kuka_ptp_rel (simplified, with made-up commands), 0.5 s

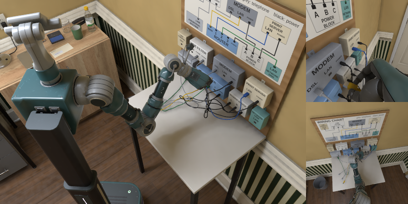R joints 11 19 44 121 -29 -101 83, 328 -597 276, 47 -41 -78, -66 -75 0, 4, tips 18 33 124, 16 58 125, 7 45 62, -10 43 56, -22 42 51. Torso joints 866. Base. Camera -626 -485 1248, 64 11 -76, 8 -99 -8

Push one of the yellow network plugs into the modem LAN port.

PTP_REL {A1 5.72, A2 2.33, A3 -2.32, A4 -12.72, A5 -6.11, A6 3.08, A7 7.10}
GRIP(0.0)
SET_thumb({thumb_x -0.9, thumb_y 0.7, thumb_z -0.6})
SET_index({index_x -0.5, index_y 0.1, index_z 0.2})
